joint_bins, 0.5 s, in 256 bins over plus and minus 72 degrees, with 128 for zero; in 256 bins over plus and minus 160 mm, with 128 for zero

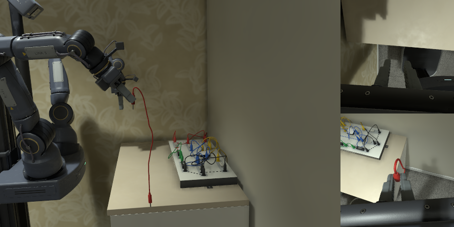R joints 10 -11 -10 92 8 63 -49, 420 -369 1216, 60 23 -76, 35 -94 -1, 11. L joints 7 -3 0 109 -21 72 -2, 342 322 1068, 1 0 -100, 0 -100 0, 25. Torso joints 513. Base. Camera 462 -1405 1371, 8 98 -20, 100 -9 -3

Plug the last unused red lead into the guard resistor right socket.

127 125 134 133 124 125 136 0 128 128 128 128 128 128 128 57 128 128 128 128
